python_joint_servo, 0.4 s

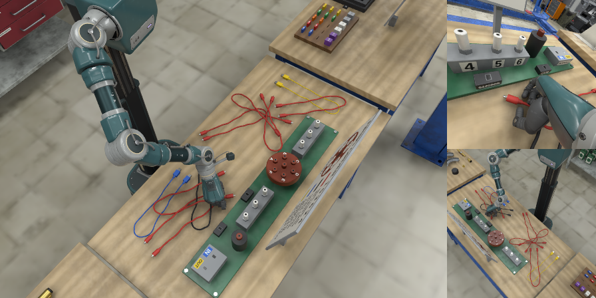R joints 55 36 -112 80 18 -59 147, 520 -202 798, 16 19 -97, 60 -80 -6, 12, tips 17 28 106, 18 66 107, 6 44 74, -10 40 66, -22 40 60. Torso joints 890. Base. Camera 889 -722 2181, -30 44 -85, 87 49 -5
arm.servo_j([0.957, 0.626, -1.955, 1.388, 0.310, -1.025, 2.572])
arm.gripper.move(0.012)
arm.move_thumb(0.017, 0.028, 0.106)
arm.move_index(0.018, 0.066, 0.107)
arm.move_middle(0.006, 0.044, 0.074)
arm.move_ring(-0.010, 0.040, 0.066)
arm.move_little(-0.022, 0.040, 0.060)
torso.move(0.890)
base.move(0.000, 0.000, 0.000)

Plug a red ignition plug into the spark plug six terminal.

arm.servo_j([0.963, 0.623, -1.965, 1.388, 0.313, -1.025, 2.580])
arm.move_middle(0.006, 0.044, 0.075)
